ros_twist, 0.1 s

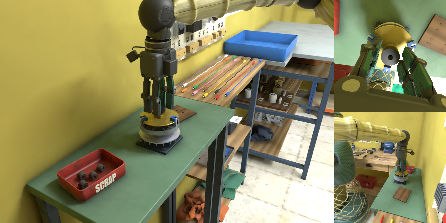R 745 -194 969, 1 0 -100, -28 -96 0, 43. Camera 473 424 1294, 33 -83 -46, -93 -37 -1

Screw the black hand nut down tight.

twist: {linear: {x: 0.000, y: 0.000, z: 0.000}, angular: {x: 0.03, y: -0.02, z: 0.10}}
gripper: {position: 0.043}
